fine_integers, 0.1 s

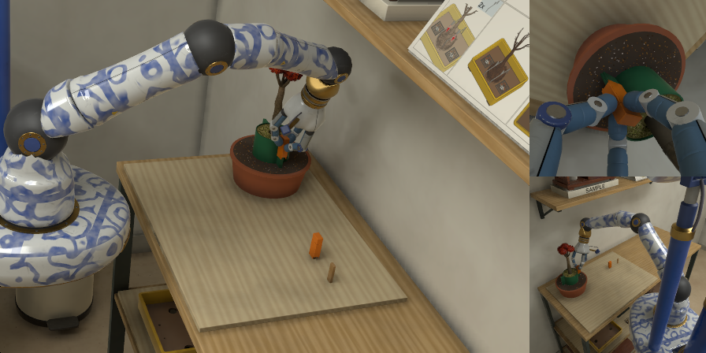R 516 346 150, -24 31 -92, -52 75 39, 9, tips 0 -10 146, 12 8 146, -12 7 146. Base. Camera 440 -1360 1071, 2 86 -51, 99 6 14
51593,34562,15029,8873,-28109,-5698,877,0,-950,14554,1190,767,14643,-1178,659,14551,0,0,0

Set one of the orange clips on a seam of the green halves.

52462,35068,14950,11058,-27038,-5450,0,0,-44,14061,-499,-209,13650,498,120,13631,0,-1,0
